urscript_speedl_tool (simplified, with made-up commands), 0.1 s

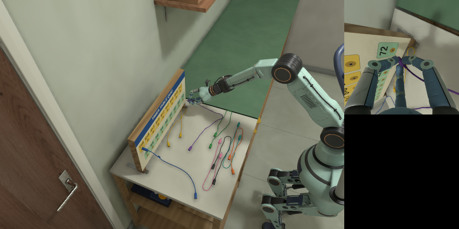R 50 1103 1123, -74 64 21, 52 74 -43, 10, tips 0 -15 147, 12 3 144, -12 1 145. Base. Camera 1198, -4 73 68, 100 6 0

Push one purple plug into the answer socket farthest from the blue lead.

speedl(in_tool([0.001, -0.004, 0.009, 0.00, 0.00, 0.00]), a=5)
rq_move(255)
set_thumb([0.000, 0.000, 0.000])
set_index([0.000, 0.000, 0.000])
set_middle([0.000, 0.000, 0.000])
set_base([0.000, 0.000, 0.00])
